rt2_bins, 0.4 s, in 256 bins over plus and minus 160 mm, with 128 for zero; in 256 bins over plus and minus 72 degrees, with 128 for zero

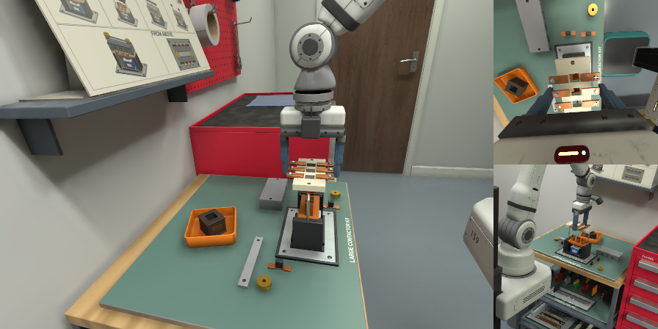R 473 -31 971, 0 0 -100, -100 -5 0, 87. Base. Camera 429 458 1199, 31 -86 -40, -95 -31 -7

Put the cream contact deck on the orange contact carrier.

0 129 127 115 128 128 128 73 128 128 128
